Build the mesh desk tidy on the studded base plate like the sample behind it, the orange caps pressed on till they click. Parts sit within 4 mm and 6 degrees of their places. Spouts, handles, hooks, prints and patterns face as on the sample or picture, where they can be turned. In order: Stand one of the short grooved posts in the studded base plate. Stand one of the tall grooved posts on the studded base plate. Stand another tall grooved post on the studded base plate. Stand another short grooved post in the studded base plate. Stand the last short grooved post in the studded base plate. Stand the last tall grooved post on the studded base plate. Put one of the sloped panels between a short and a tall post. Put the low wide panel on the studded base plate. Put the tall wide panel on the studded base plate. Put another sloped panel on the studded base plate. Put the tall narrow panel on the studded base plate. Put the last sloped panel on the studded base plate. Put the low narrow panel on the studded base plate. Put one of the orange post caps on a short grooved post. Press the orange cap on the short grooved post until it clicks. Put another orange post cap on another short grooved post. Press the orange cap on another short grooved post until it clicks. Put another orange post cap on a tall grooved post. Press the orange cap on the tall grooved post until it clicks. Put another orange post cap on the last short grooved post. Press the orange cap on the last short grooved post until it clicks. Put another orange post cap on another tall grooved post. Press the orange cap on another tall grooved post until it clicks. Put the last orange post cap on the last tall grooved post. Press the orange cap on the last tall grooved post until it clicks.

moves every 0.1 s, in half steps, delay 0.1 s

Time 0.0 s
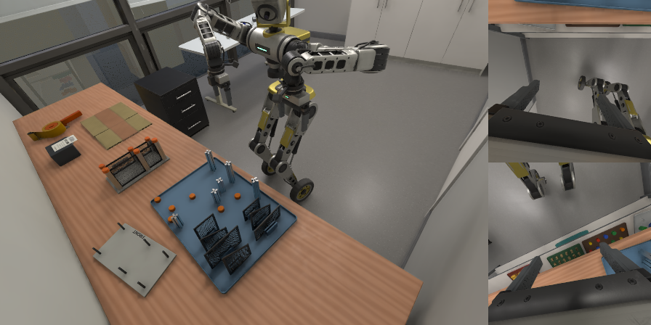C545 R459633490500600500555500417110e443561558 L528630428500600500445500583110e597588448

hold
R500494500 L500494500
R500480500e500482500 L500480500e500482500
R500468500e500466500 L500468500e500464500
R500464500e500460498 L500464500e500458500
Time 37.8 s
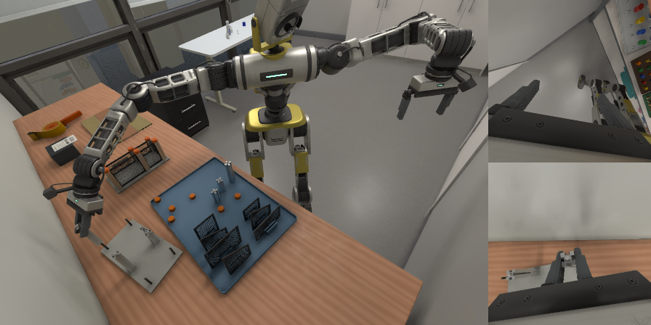C545 R355647337467577445415500552020e395589434 L626622410500600500400500497110e645581478

hold
R502502502
R502504504
R502506504
R500508500
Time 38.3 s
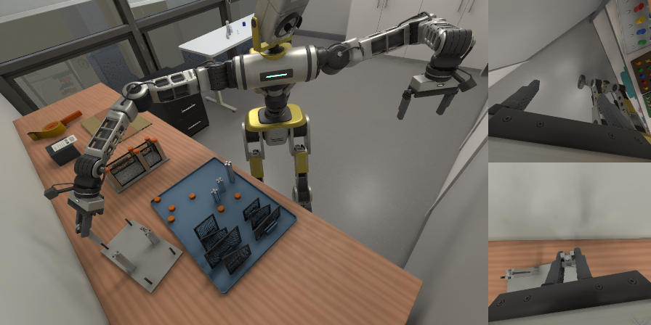C545 R355647337467577445414500552020e395589434 L626622410500600500400500497110e645581478

R500510500
R500510500
R500512500
R500514500
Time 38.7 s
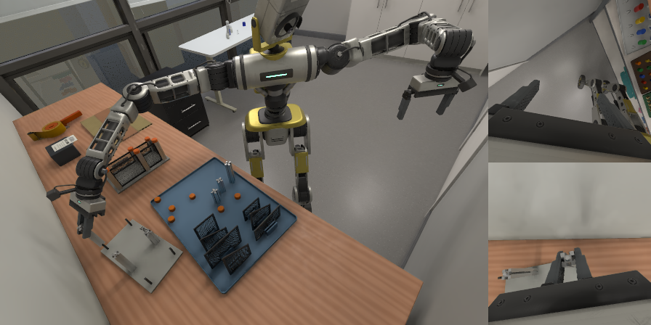C545 R355649337467577445414500552020e395590434 L626622410500600500400500497110e645581478

R502512500502500500500
hold
hold
hold
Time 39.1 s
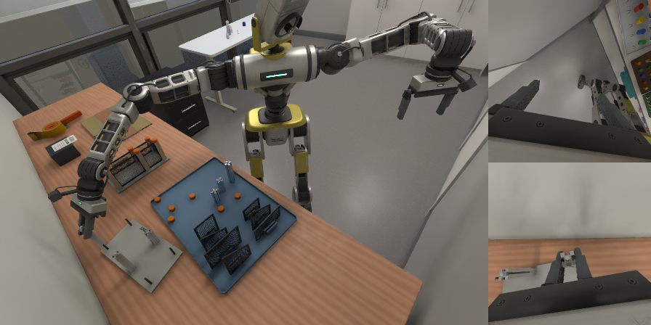C545 R355650337466577445415499552020e395590434 L626622410500600500400500497110e645581478

R502520500
R502534500
R500546500
R500550500
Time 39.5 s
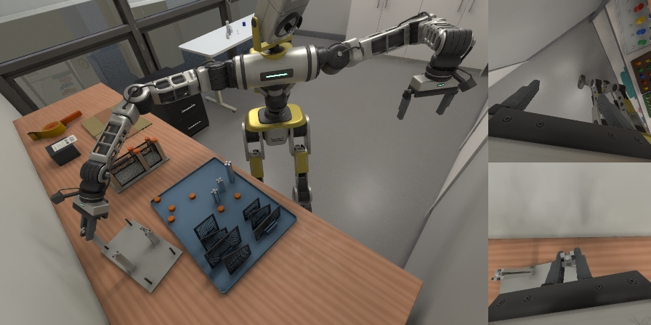C545 R355654337466576445415499552020e395591433 L626622410500600500400500497110e645581478

R500544500
R502532500
R502520500
R502514500
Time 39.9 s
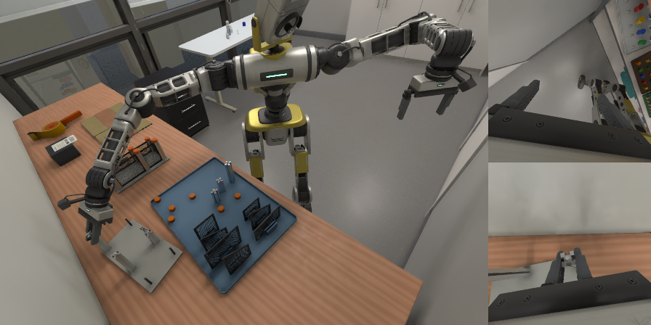C545 R355660337466577445415499552020e396594431 L626622410500600500400500497110e645581478

hold
hold
R502514500500500500520
hold
R498506498
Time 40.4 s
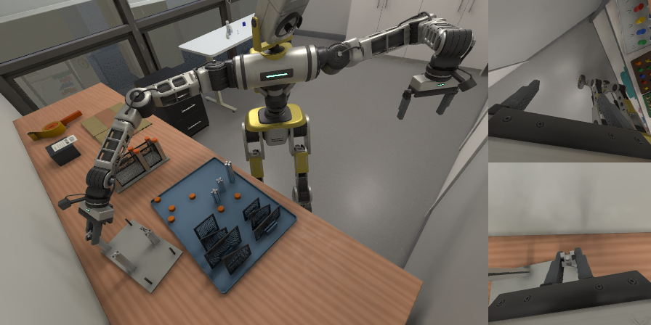C545 R355661337466577445415499552037e396594431 L626622410500600500400500497110e645581478

hold
R500490500
R500476500
R500456500
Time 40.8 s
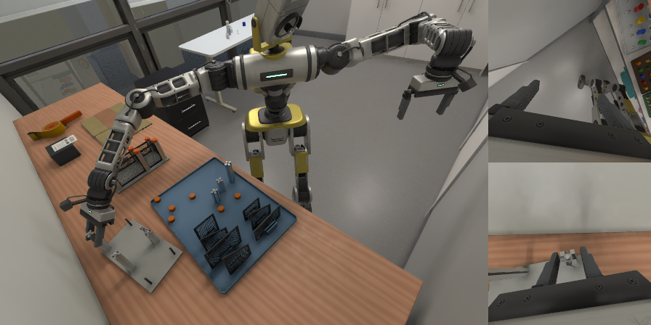C545 R355661337466576445415499552040e396594431 L626622410500600500400500497110e645581478

R500440500
R512440505502500498500
R533456517504498496500
R558472527506494497500
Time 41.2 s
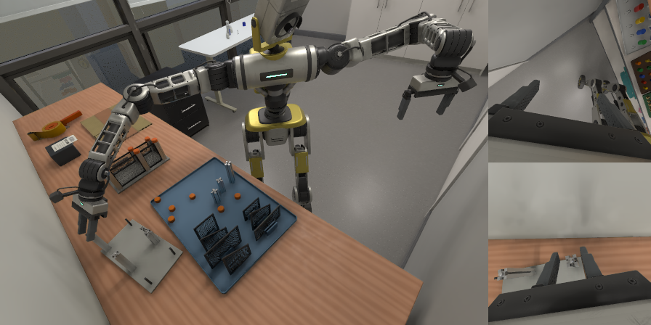C545 R356650338466577446415500552040e394590435 L626622410500600500400500497110e645581478

R577486537506492497500
R593496542508492495500
R600502545510492495500
R604506547510490495500
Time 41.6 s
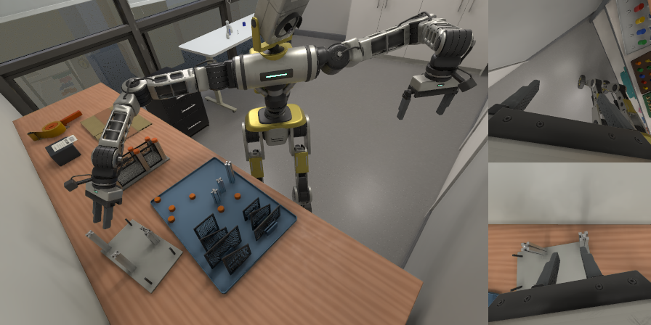C545 R372646345471580448412500548040e391589444 L626622410500600500400500497110e645581478

R604508547510490495500
R604510547510490495500
R606512547510492495500
R606516549511492493500
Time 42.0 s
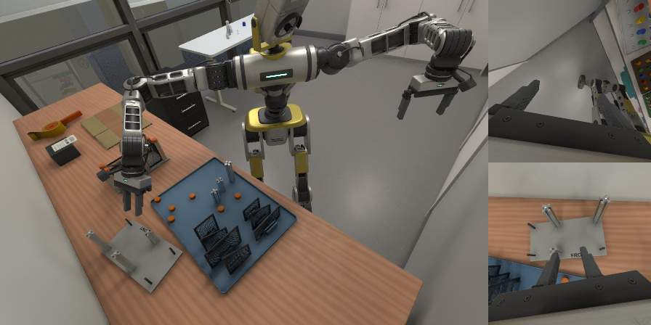C545 R394647355477585452409499541040e389591450 L626622410500600500400500497110e645581478

R604516549513490493500
R604518549512490495500
R604518547510490497500e508488477
R604520547510490495500
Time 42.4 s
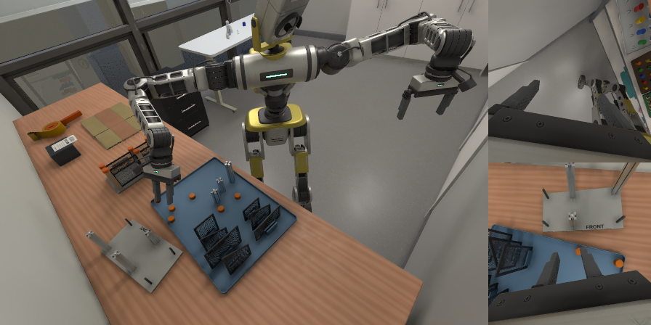C545 R416650365483589457406499535040e389591450 L626622410500600500400500497110e645581478

R604520547512490495500
R596524547512492497500
R585522540508492497500
R569522534506494497500
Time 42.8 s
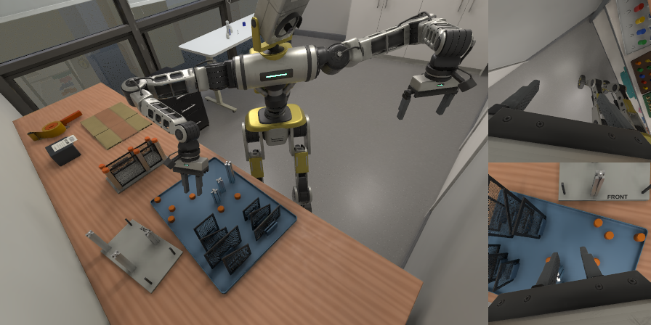C545 R438654375488592464404499529040e392588442 L626622410500600500400500497110e645581478

R552522525506494497500e517492465
R533518515
R515512507
R506508503
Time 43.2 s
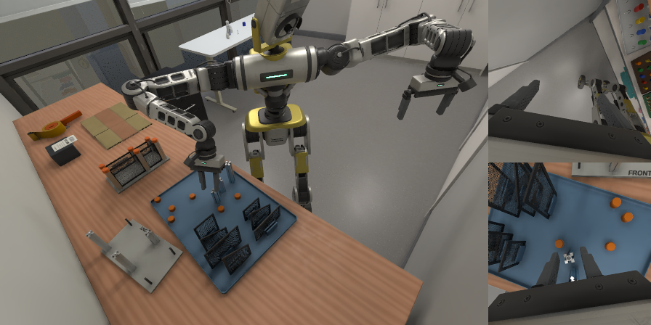C545 R450659381491594467403500525040e395587434 L626622410500600500400500497110e645581478

R502504500
hold
hold
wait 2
R500518500
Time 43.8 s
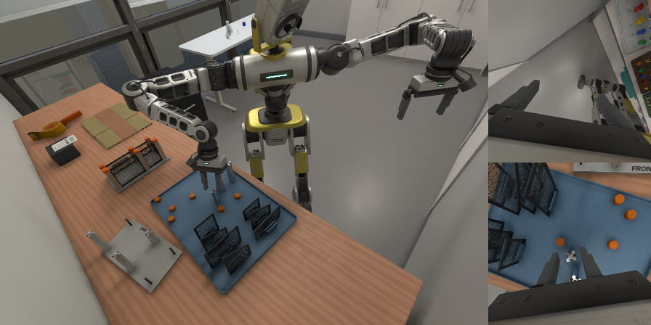C545 R451660381491594467403500525040e395587433 L626622410500600500400500497110e645581478

R502536500502502500500
R502550500
R500552500
R500542502
